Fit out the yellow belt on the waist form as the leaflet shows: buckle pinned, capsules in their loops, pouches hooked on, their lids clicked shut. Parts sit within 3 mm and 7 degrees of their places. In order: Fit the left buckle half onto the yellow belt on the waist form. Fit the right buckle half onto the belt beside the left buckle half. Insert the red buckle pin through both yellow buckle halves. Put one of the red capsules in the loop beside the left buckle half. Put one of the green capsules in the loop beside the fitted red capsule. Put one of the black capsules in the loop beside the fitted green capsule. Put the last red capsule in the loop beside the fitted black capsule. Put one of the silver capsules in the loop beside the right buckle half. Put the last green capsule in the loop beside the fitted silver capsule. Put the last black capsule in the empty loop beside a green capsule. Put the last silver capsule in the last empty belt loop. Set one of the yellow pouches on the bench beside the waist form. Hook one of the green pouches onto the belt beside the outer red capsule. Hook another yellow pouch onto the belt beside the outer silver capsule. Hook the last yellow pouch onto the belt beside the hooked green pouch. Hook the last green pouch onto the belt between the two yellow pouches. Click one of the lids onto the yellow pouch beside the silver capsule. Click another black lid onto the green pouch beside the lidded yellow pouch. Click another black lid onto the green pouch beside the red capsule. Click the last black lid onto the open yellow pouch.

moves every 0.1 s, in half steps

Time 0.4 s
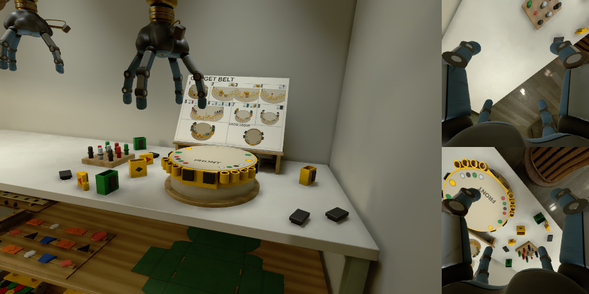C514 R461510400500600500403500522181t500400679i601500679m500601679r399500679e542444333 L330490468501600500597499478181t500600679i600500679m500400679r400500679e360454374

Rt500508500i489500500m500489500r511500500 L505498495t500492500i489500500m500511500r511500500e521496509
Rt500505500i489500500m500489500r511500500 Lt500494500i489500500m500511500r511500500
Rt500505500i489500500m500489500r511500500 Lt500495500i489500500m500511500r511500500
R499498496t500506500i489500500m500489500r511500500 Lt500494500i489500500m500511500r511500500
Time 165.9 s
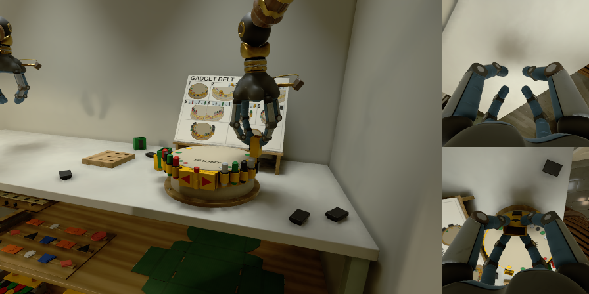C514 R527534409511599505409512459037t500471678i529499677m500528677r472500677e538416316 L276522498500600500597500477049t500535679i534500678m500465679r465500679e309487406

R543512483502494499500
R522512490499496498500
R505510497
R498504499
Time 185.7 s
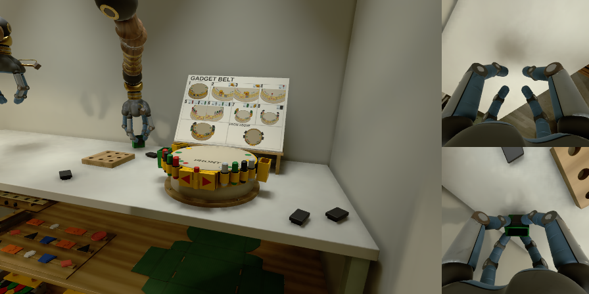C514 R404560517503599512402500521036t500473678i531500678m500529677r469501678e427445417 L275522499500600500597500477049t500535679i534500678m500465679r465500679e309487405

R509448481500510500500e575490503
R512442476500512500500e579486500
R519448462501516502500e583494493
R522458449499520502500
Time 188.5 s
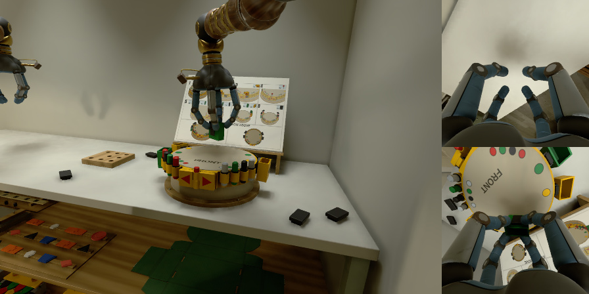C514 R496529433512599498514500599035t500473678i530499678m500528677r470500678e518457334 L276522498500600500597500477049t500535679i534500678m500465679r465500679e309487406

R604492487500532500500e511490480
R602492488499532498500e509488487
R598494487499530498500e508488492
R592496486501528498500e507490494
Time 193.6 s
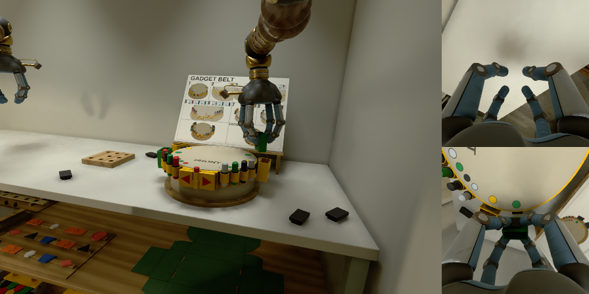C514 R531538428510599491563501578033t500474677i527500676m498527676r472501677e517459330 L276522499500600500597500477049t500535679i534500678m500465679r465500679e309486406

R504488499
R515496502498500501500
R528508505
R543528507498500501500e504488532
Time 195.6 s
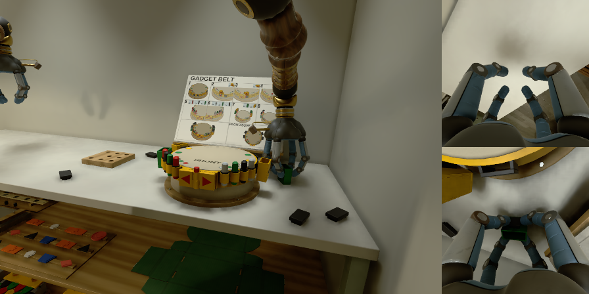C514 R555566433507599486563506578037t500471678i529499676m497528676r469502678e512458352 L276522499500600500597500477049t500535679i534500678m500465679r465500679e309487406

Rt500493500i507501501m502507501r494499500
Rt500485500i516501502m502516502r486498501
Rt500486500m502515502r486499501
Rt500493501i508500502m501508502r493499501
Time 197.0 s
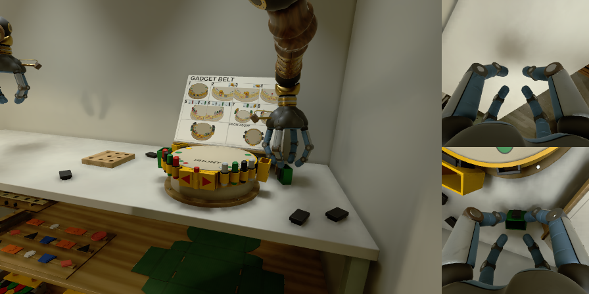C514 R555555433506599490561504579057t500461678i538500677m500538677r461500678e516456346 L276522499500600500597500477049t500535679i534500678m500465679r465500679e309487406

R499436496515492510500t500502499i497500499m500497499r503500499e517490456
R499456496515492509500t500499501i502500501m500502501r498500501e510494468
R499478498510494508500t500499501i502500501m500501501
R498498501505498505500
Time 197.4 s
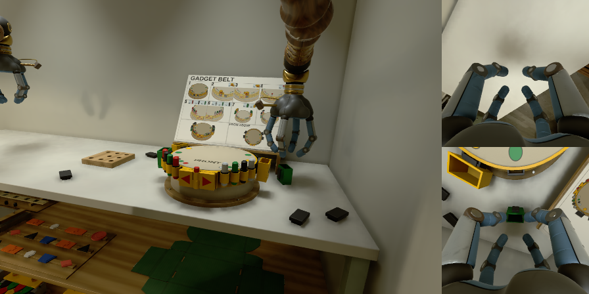C514 R555548433501600499557500582059t500461679i539500678m500539678r460500678e519455337 L276522498500600500597500477049t500535679i534500678m500465679r465500679e309486406

R498506501502500501500
R496504499
hold
hold
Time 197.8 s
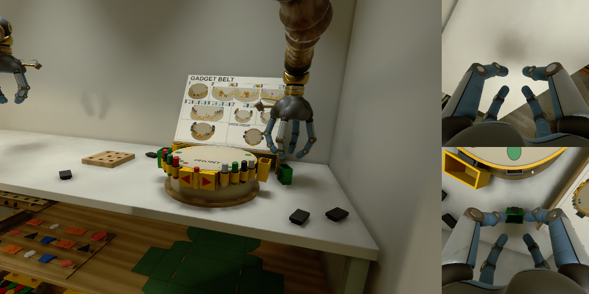C514 R555549433500600500557500582060t500460679i540500679m500540679r460500678e519455337 L276522499500600500597500477049t500535679i534500678m500465679r465500679e309486406

hold
hold
R498504499
R499510496500502500500
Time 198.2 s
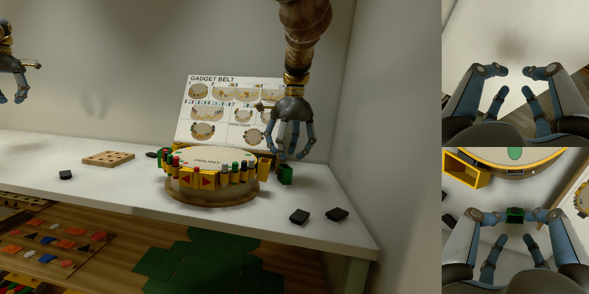C514 R555550433500600500557500582060t500460679i540500679m500540679r460500678e518456337 L276522498500600500597500477049t500535679i534500678m500465679r465500679e309486406

R498518494500506500500
R498524494500506500500
R497532497500506500500
R499532496
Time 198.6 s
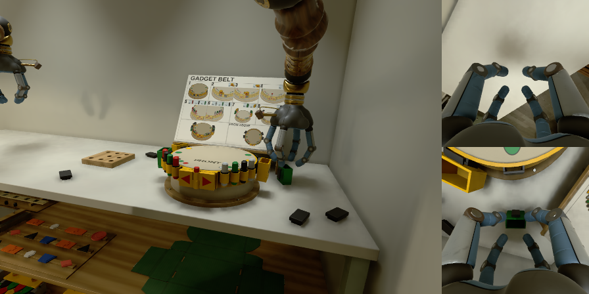C514 R555557432499600500561501580060t500460679i540500679m500540679r460500678e517458339 L276522498500600500597500477049t500535679i534500678m500465679r465500679e309486406

R497528497499502498500
R498520499t500503500i498500500m500497500r502500500
R498514499t500505500i496500500m500495500r504500500
R498506499502500499500t500505500i496500500m500495500
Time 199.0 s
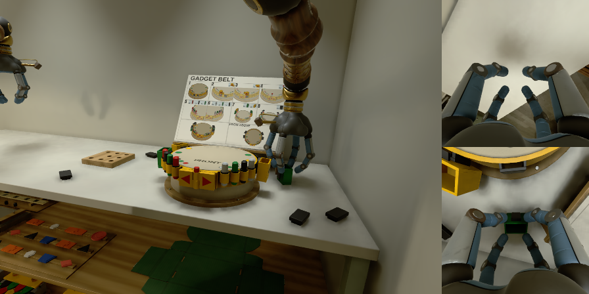C514 R555561432500600500561501579053t500464679i538500679m500537679r462500678e515459341 L276522499500600500597500477049t500535679i534500678m500465679r465500679e309486406

Rt500505500i495500500m500495500r504500500
R497498497t500505500i495500500m500495500r504500500
Rt500505500i495500500m500495500r504500500
R498498499t500501500i495500500m500499500r501500500
R498496499t500503499i497500499m500496498r503500499
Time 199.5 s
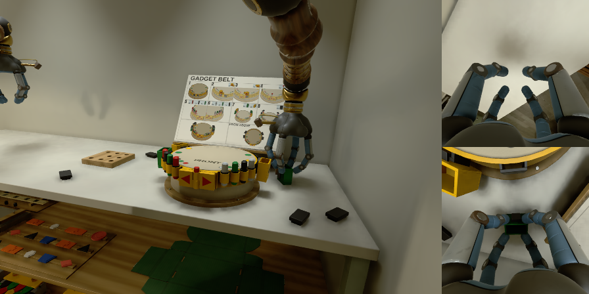C514 R555561432500600500561500579045t500468680i533499679m500533680r466500679e515460340 L276522498500600500597500477049t500535679i534500678m500465679r465500679e309486406

R498486499t500506497i493501497m500491496r507500497
R493474498t500509496i490501495m500487494r512500495
R482454496i490501495r511499495e513488486
R469438494500498500500m502490496r508498497e517486477
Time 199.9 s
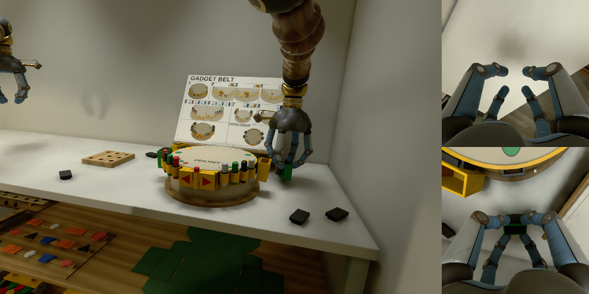C514 R554556432500600500561500579038t500471678i529499677m498529677r470502677e516459337 L276522499500600500597500477049t500535679i534500678m500465679r465500679e309486406

R450426490500494500500i493502497m503492497r506497498e513492470
R435422490500492500500m504494497r505496498e510496468
R431428489499492502500e508496475
R433440491499494502500e504496484
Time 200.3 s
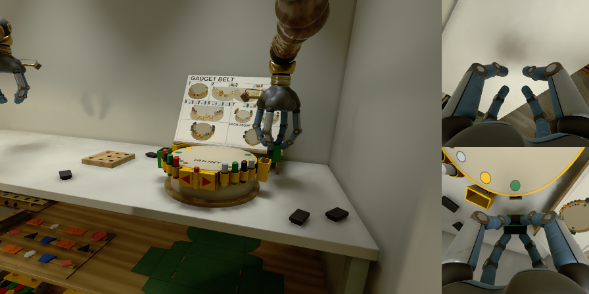C514 R541540430501600501557499582036t500472678i529499677m499527677r471501676e518458328 L276522498500600500597500477049t500535679i534500678m500465679r465500679e309487406

R448460491499496502500
R463480493499496502500
R478496495
R489502499
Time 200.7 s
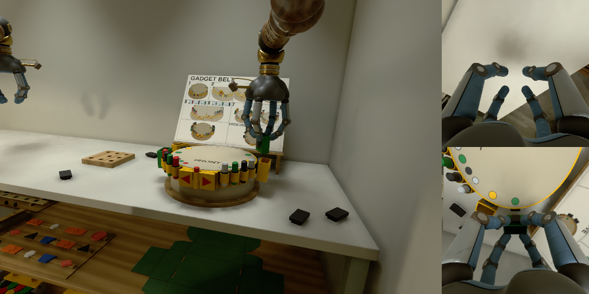C514 R533535429500600501555500584035t500472678i528499677m499527677r471501676e518459325 L276522499500600500597500477049t500535679i534500678m500465679r465500679e309486406

R498502499
hold
hold
Rt500506497m504495498r504496498
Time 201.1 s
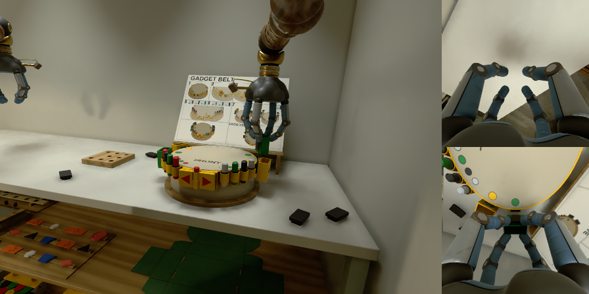C514 R533536429499600500555500584035t500472678i528499677m499527677r471501676e518459325 L276522499500600500597500477049t500535679i534500678m500465679r465500679e309486406

hold
hold
R496500499498500501500
R496502499496502501500
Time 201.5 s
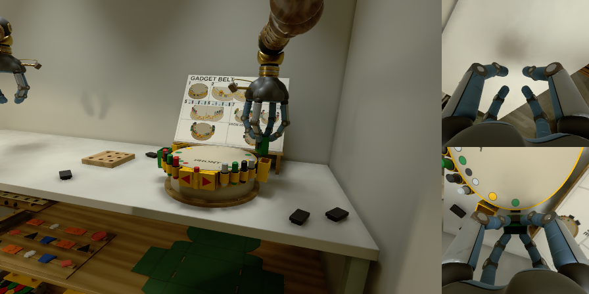C514 R533536429499600500555501584035t500472678i528499677m500527677r472500676e518459326 L276522498500600500597500477049t500535679i534500678m500465679r465500679e309486406

R496508499496502499500
R496512499496502499500
R495514497496502501500
R495512497
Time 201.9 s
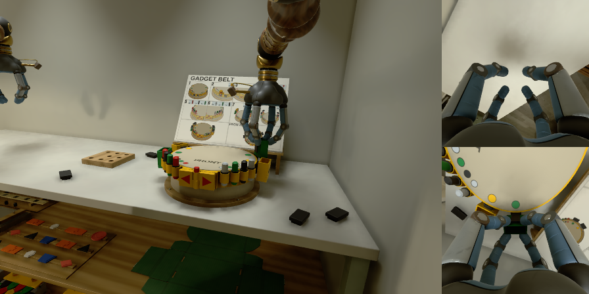C514 R533539429499600496556504583035t500472678i528499677m500527677r472500676e517459328 L276522499500600500597500477049t500535679i534500678m500465679r465500679e309486406

R493514498
R495514497t500506497m504495498r503495499
R496510499
R496506499
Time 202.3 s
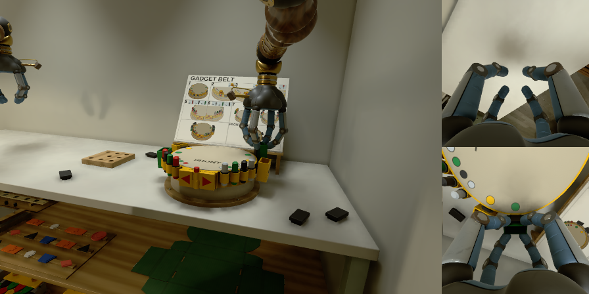C514 R532542429499600496556504583035t500472677i528499677m500527677r472500676e516460329 L276522498500600500597500477049t500535679i534500678m500465679r465500679e309486406

hold
R497498497
hold
hold
R498502499
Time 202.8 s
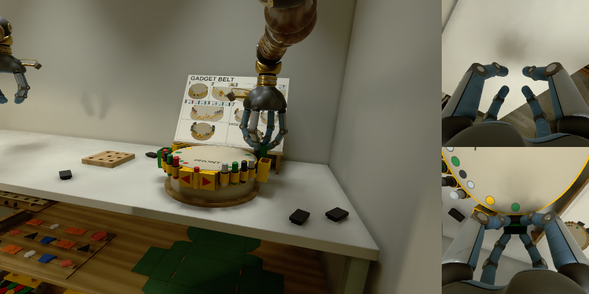C514 R532543429499600496556504583035t500472677i528499677m500527677r472500676e516461328 L276522499500600500597500477049t500535679i534500678m500465679r465500679e309486406

R498508499t500505498i495501498m504497499r502496499
R498516499t500502499i498500499m501499500r501499500
R497522497t500499500i501500500m500501500r499500500
R497518497t500499500m500501500r499500500
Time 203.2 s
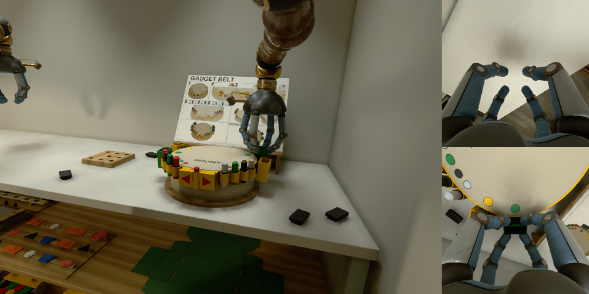C514 R532547429499600496556504583037t500472678i529499677m499528677r471501676e515462329 L276522499500600500597500477049t500535679i534500678m500465679r465500679e309486406

R496512499t500498500i502500500m501502500r498499500e501498510
Rt500497500i503500500m501502500r497499500
Rt500493500i507500500m502506500r493498500
Rt500492501i509501502m502510501r489498502
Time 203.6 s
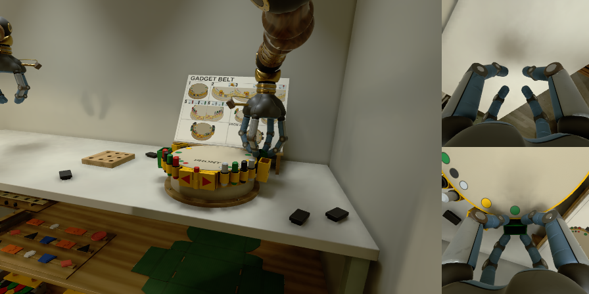C514 R532548429499600496556504583044t500468678i532499677m498531677r467501676e515462329 L276522499500600500597500477049t500535679i534500678m500465679r465500679e309486406

Rt500493501i508501502m502511501r488498502
Ri508501502m501507501r493499502
Ri508501502m500502501r500500501
Rt500499500i508501502r503500500
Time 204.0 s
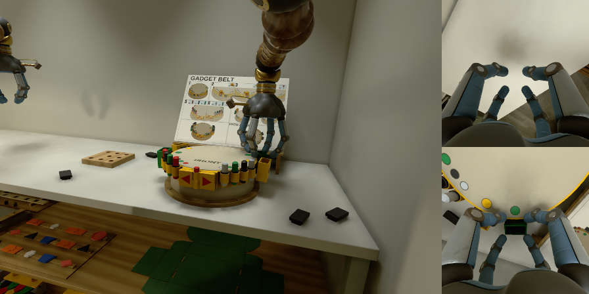C514 R532548429499600496556504583060t500461679i538500678m500541678r457500679e515462329 L276522498500600500597500477049t500535679i534500678m500465679r465500679e309486406

hold
R499496496i506500502m500499500
R498488494i506500502
R502478485t500499500i505500502
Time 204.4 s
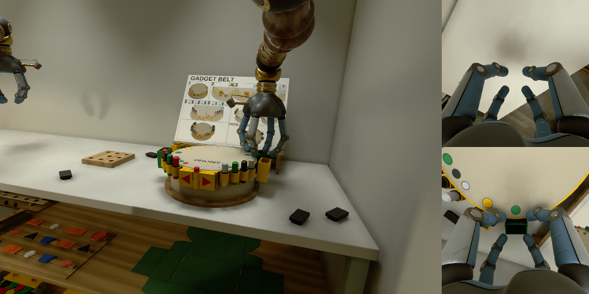C514 R532547428499600496556504583060t500460679i544500679m500540679r460500678e515462329 L276522499500600500597500477049t500535679i534500678m500465679r465500679e309486406

R506470469i498500500
R513472447502502499500i496500499
R518480425502504499500i495500499
R520488412500506500500e497502424
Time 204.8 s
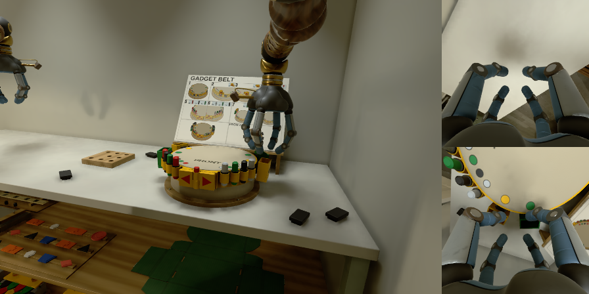C514 R535542418499600497557503582061t500459679i542500679m500540679r460500678e516462317 L276522499500600500597500477049t500535679i534500678m500465679r465500679e309486406

R523492407500506500500e496498422
R525494407500504500500e490500422
R523496407500504500500e484500424
R523502407500506500500e483500426
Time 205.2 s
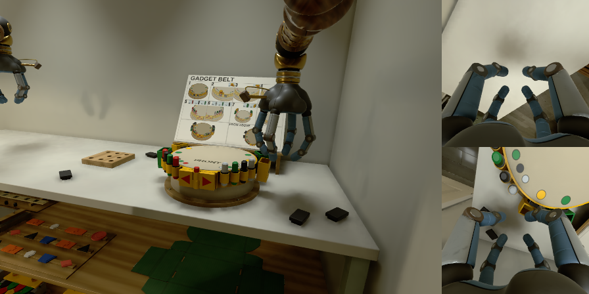C514 R541541397500600499560501580061t500459679i540500679m500540679r460500678e513462297 L276522498500600500597500477049t500535679i534500678m500465679r465500679e309486406

R524510409500506500500e480500431
R523516422500504500500e479502445
R518520442e502478460
R513524455500502500500e535440468
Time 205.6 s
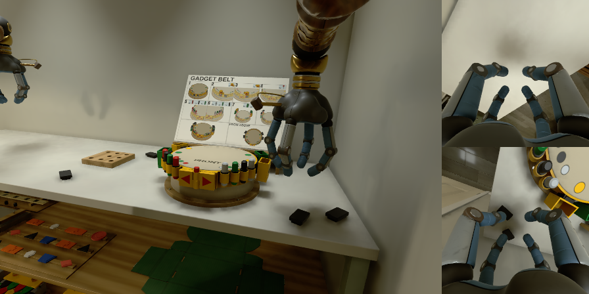C514 R545544382500600500563500578061t500459679i540500679m500540679r460500678e510461284 L276522498500600500597500477049t500535679i534500678m500465679r465500679e309487406

R514528459500504500500e543428474
R511536462e529450484
R506542474e518472497
R501540487e517480510
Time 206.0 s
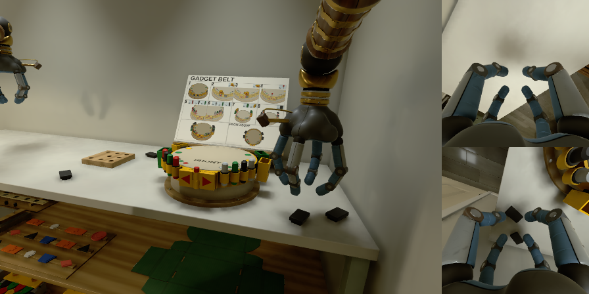C514 R548553373500600499564501577061t500459679i540500679m500540679r460500678e516450279 L276522498500600500597500477049t500535679i534500678m500465679r465500679e309486406

R501532496e519480516
R498520499e516484514
R498510499e513486509
R498502499
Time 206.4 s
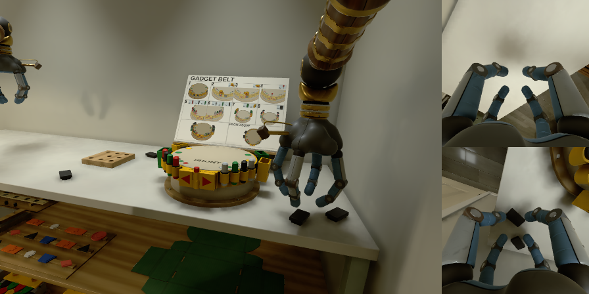C514 R549559373500600499564501577061t500459679i540500679m500540679r460500678e520446282 L276522499500600500597500477049t500535679i534500678m500465679r465500679e309486406

hold
hold
R498504499e503496505
R498512499502500499500e508490508
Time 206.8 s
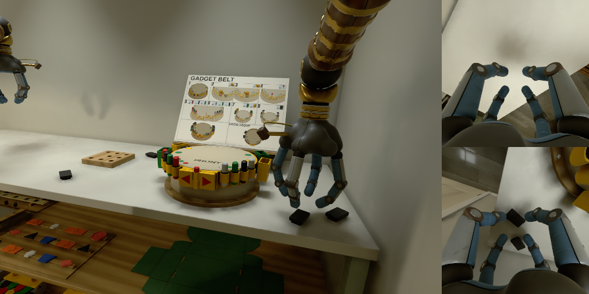C514 R549560372500600500564500577061t500459679i540500679m500540679r460500678e520445282 L276522498500600500597500477049t500535679i534500678m500465679r465500679e309486406

R497520497502498499500e514486515
R497526497e508496516
R498530499e500510516
R497532497500498500500
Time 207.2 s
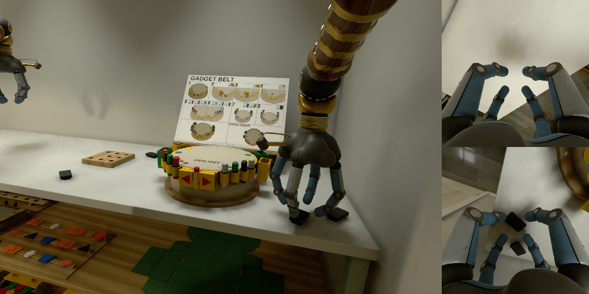C514 R549566372500600500564500577061t500459679i540500679m500540679r460500678e521444285 L276522499500600500597500477049t500535679i534500678m500465679r465500679e309486406

R497526497
R498520499t500502500i497500500m500497500r502500500
R498512499t500505500i495500500m500495500r504500500
R498506499i495500500
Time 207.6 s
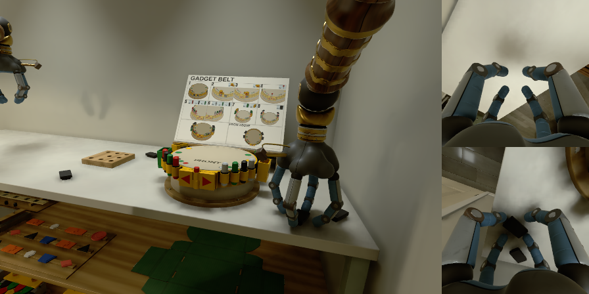C514 R549571372500600500563500578059t500460679i539500679m500539679r461500678e520447286 L276522498500600500597500477049t500535679i534500678m500465679r465500679e309486406

Rt500505500i494500500m500495500r504500500
Rt500505500i494500500m500495500r504500500
R498498499t500499500i494500500m500500499r504500500
Rt500499500i494500500r504500501
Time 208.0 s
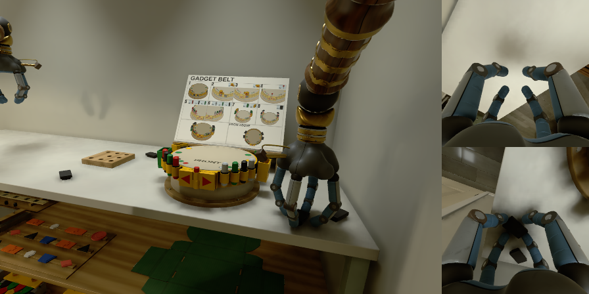C514 R549571372500600500563500578051t500465679i532500679m500535680r465500679e520447286 L276522498500600500597500477049t500535679i534500678m500465679r465500679e309486406

Ri494500499m500500499r504500500
Ri494500500r505500500
Ri495500500m500501501r506500500
Ri495500500
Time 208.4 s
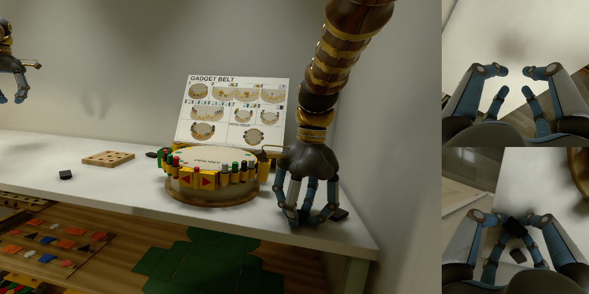C514 R549572372500600500563500578053t500464679i525500679m500536679r471500679e520448287 L276522498500600500597500477049t500535679i534500678m500465679r465500679e309486406

Ri494500500r505500500
Ri494500500r506500500
Rt500504498i495500497m500494498r506500497
Rt500510496i487500492m500486494r514500492
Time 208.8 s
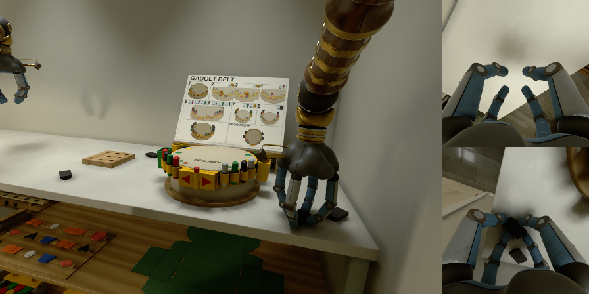C514 R549571372500600500563500578052t500464679i522500680m500536679r474500680e520447286 L276522498500600500597500477049t500535679i534500678m500465679r465500679e309486406

Rt500515493i479500486m500479490r521500487
Rt500515494i478500487m500479491r522500488
R498492501m500480491
R498482501t500514494
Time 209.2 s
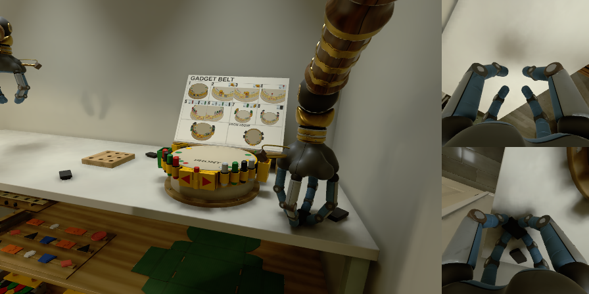C514 R549571372500600500563500578048t500466678i521500678m500534678r475500678e520447286 L276522499500600500597500477049t500535679i534500678m500465679r465500679e309486406

R495466503502498499500
R489450513502494499500
R484436527500490500500
R480430540501486502500e526464520
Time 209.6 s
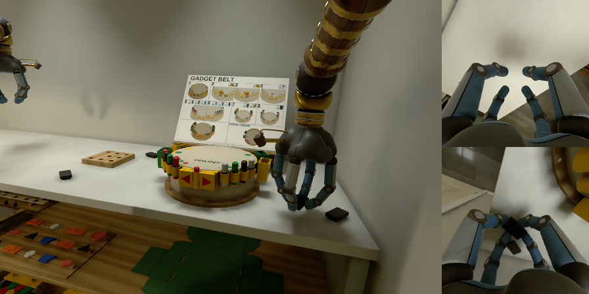C514 R547563375500600501560499580048t500466678i521500678m500534678r475500678e522443285 L276522498500600500597500477049t500535679i534500678m500465679r465500679e309486406

R474430552501484504500e528464530
R472430559501482504500e527470539
R467438562501480504500e524476545
R466446569501480502500e522480554
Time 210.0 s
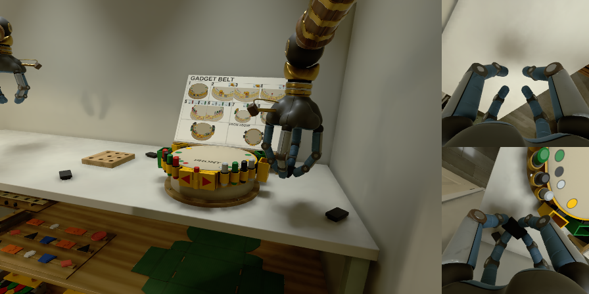C514 R541546389498600502548500588048t500466678i521500678m500534678r475500678e528436292 L276522499500600500597500477049t500535679i534500678m500465679r465500679e309486406

R465460571501482502500e520486561
R467472571501484504500
R468486560501486504500
R477496545502488501500
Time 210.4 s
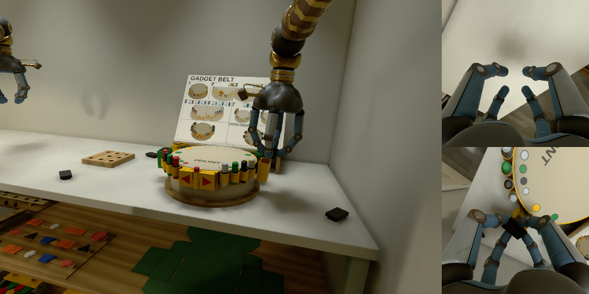C514 R535540403496600502537500593048t500466678i521500678m500534678r475500678e531434305 L276522499500600500597500477049t500535679i534500678m500465679r465500679e309487406

R486504524
R492508508
R496506501
hold
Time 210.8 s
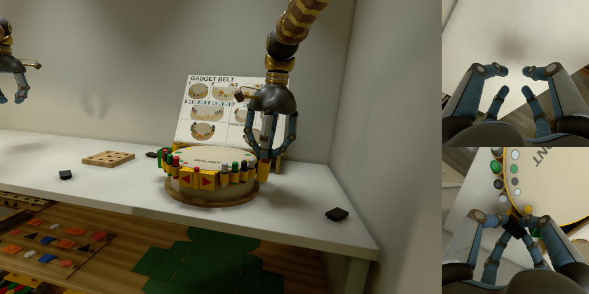C514 R532542408495600502534500594048t500466678i521500678m500534678r475500678e531435308 L276522498500600500597500477049t500535679i534500678m500465679r465500679e309487406

Rt500515493i480499488r521500489
hold
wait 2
R497502497500498500500
R495506497500496500500
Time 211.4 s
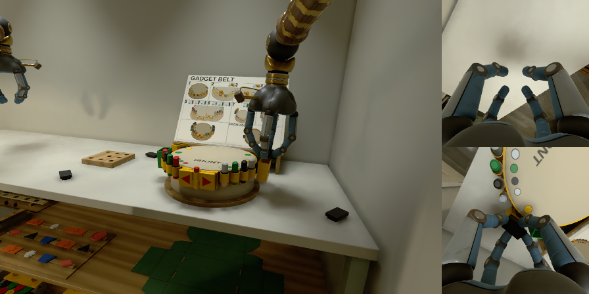C514 R532542408495600502533499594048t500466678i521500678m500534678r475500678e531436308 L276522499500600500597500477049t500535679i534500678m500465679r465500679e309487406

R496510499500494500500
R496514501498492501500
R496514499
R496510499500498500500
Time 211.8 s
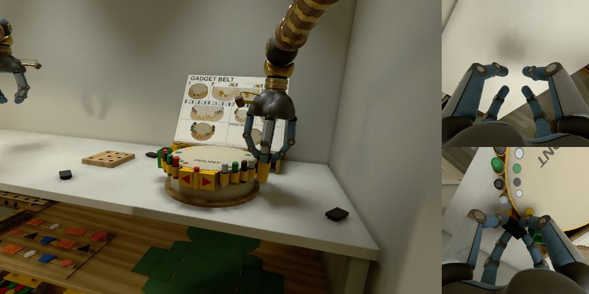C514 R532545408495600501529501596048t500466678i521500678m500534678r475500678e531437310 L276522498500600500597500477049t500535679i534500678m500465679r465500679e309487406

R498506499
R498504499
hold
hold
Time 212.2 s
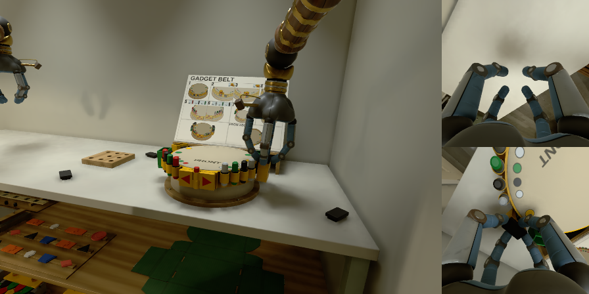C514 R532547408495600501528500596048t500467678i521500678m500534678r475500678e530438310 L276522498500600500597500477049t500535679i534500678m500465679r465500679e309487406

hold
R498502499
R498504499
R498510499i481500489m500479491r520500489
R498514499
